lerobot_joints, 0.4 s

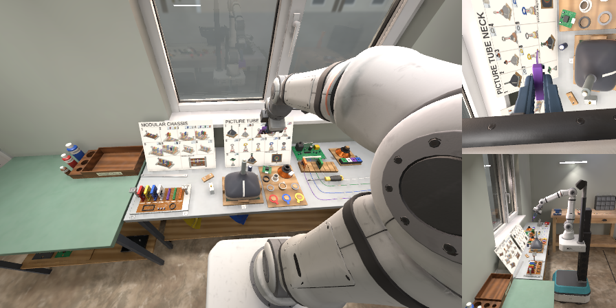R joints 3 -10 123 -1 38 87, 493 -27 404, 48 -4 -87, -87 -2 -48, 11. Torso joints 479. Base. Camera 4 146 771, 69 -4 -72, -5 -100 0
{"j1.pos": 3.3, "j2.pos": -9.6, "j3.pos": 122.8, "j4.pos": -1.0, "j5.pos": 37.8, "j6.pos": 87.0, "grip.pos": 10, "t1.pos": 479.1, "forward.pos": 0.0, "left.pos": 0.0, "turn_left.pos": 0.0}

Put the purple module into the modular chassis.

{"j1.pos": -13.7, "j2.pos": -9.4, "j3.pos": 124.6, "j4.pos": 0.1, "j5.pos": 36.5, "j6.pos": 78.8, "grip.pos": 0, "t1.pos": 479.1, "forward.pos": 0.0, "left.pos": 0.0, "turn_left.pos": 0.0}
